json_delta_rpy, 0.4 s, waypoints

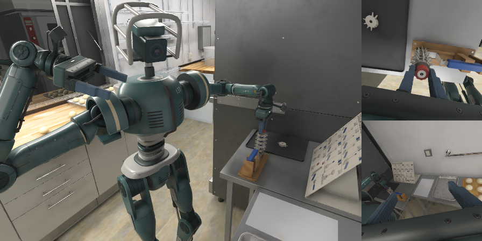R 230 -243 553, 67 64 -37, 67 -74 -8, 110. L 279 486 167, 0 0 -100, 15 -99 1, 29. Base. Camera 721 -463 677, -68 60 -41, 68 73 -5

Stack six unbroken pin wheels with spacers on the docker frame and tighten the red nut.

{"right": {"position": {"x": 0.0, "y": 0.0, "z": -0.3}}, "left": {"position": {"x": -0.1, "y": 0.1, "z": 0.0}, "rotation": {"roll": 0.1, "pitch": -0.4, "yaw": -52.1}, "grip": 0.00}, "base": {"forward": -0.1, "left": 0.0, "turn_left": 0.0}}
